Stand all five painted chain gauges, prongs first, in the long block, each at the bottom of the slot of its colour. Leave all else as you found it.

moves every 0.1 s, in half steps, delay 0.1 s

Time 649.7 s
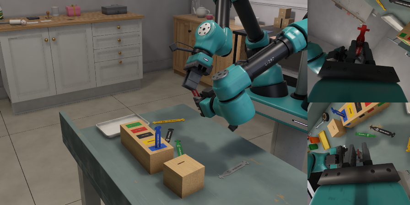C523 R530598500460577451469539587014 L539607498460525588418534454017

hold
hold
hold
L499500502502500501519
hold
L500500500
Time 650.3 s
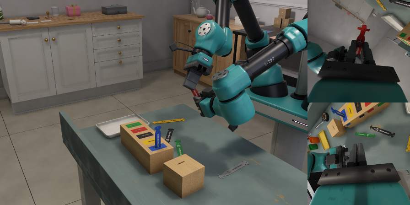C523 R530598500460577451469539587002 L539607498460524589418534454022

hold
hold
hold
L508500486498498499500
L522498464498494499500
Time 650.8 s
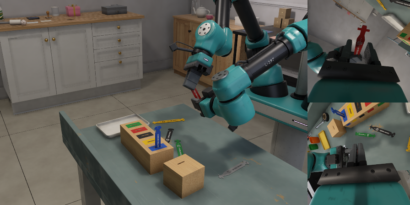C523 R530598500460577451469539587002 L540607497460524588418534453036

R485498494501500503500 L538498449484496497500
R455494482500500509500 L548500447458504492500
R424490473503498519500 L548500456439514490500
R402488465508496532500 L544500465431522489500
R389488460513494541500 L539500471429528488500
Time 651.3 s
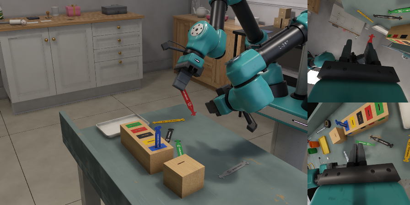C523 R515596494450573453463531587002 L552607485468560574417519448036

R385488458518492543500 L535498476431532489500
R389494460518494543500 L535498476431534489500
R401502463517496540500 L535496476432538490500
R424514473513498530500 L532494477434542491500
R456522485507500514500 L531492479434544491500
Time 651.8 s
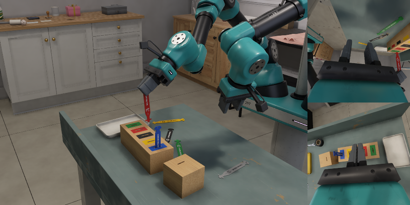C523 R490595485430559460452504588002 L561607479491593535405503469036

R483518495 L529490480439546490500
L526490481447546492500
R498502499502500501500 L520492485459536493500
L515494491476522496500
L506498496487512499500
